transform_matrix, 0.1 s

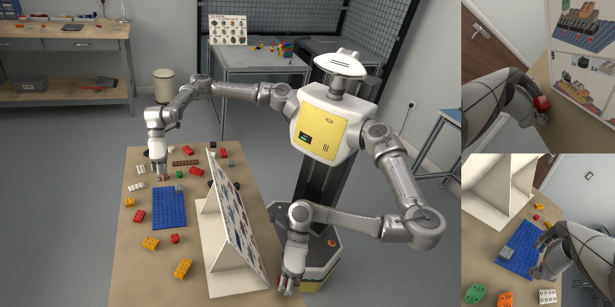R 701 -339 102, 0 0 -100, 59 81 0, 43, tips 14 21 134, 25 80 135, 7 80 135, -11 43 71. L 665 258 18, 0 0 -100, -82 -57 0, 44, tips 14 -21 134, 25 -80 136, 7 -81 135, -11 -43 71. Base. Camera 1192 448 884, -60 -53 -59, -70 71 7
right matrix: -0.809 0.588 -0.001 0.701 0.588 0.809 -0.001 -0.339 0.001 -0.002 -1.000 0.102; gripper: 0.043; thumb: 0.014 0.021 0.134; index: 0.025 0.080 0.135; middle: 0.007 0.080 0.135; ring: -0.011 0.043 0.071
left matrix: 0.567 -0.824 -0.004 0.665 -0.824 -0.567 0.000 0.258 -0.002 0.003 -1.000 0.018; gripper: 0.044; thumb: 0.014 -0.021 0.134; index: 0.025 -0.080 0.136; middle: 0.007 -0.081 0.135; ring: -0.011 -0.043 0.071
base: 0.000 0.000 0.000

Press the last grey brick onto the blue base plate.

right matrix: -0.809 0.588 -0.001 0.701 0.588 0.809 -0.001 -0.339 0.000 -0.002 -1.000 0.102
left matrix: 0.570 -0.822 -0.003 0.665 -0.822 -0.570 -0.001 0.258 -0.001 0.003 -1.000 0.018; gripper: 0.035; thumb: 0.014 -0.025 0.134; index: 0.025 -0.075 0.136; middle: 0.007 -0.076 0.136; ring: -0.011 -0.044 0.071
